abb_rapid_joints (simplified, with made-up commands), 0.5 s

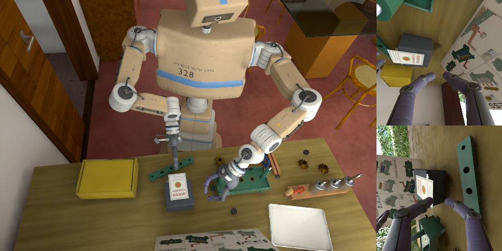R joints 84 5 -116 112 -68 -68 0, 432 -58 83, 76 21 -62, -59 -16 -79, 23, tips 0 -20 146, 0 19 147. L joints 97 24 -102 77 -42 5 0, 576 90 187, 40 -50 -77, 82 56 6, 14, tips 0 16 146, 0 -15 147. Torso joints 533. Base. Camera 864 6 1047, -56 -3 -82, -12 99 5
T_ROB_R: MoveAbsJ [83.8,4.9,-116.1,112.1,-67.9,-68.5,0.5], v10, fine, tool0;
T_ROB_R: g_MoveTo 23.0;
T_ROB_R: Set_thumb [0.0,-20.2,145.7];
T_ROB_R: Set_index [0.0,19.4,146.6];
T_ROB_L: MoveAbsJ [96.8,24.1,-102.5,76.8,-41.7,4.7,0.3], v10, fine, tool0;
T_ROB_L: g_MoveTo 13.9;
T_ROB_L: Set_thumb [0.0,15.5,146.0];
T_ROB_L: Set_index [0.0,-14.9,146.8];
Set_torso [532.9];
Set_base [0.0,0.0,0.0];

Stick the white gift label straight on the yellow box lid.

T_ROB_R: MoveAbsJ [84.0,4.8,-117.2,111.2,-65.1,-68.4,-1.5], v20, fine, tool0;
T_ROB_R: g_MoveTo 23.3;
T_ROB_R: Set_thumb [0.0,-20.1,145.7];
T_ROB_R: Set_index [0.0,19.2,146.4];
T_ROB_L: g_MoveTo 14.4;
T_ROB_L: Set_thumb [0.0,15.7,146.0];
T_ROB_L: Set_index [0.0,-15.7,147.0];
Set_base [-0.1,0.1,0.0];
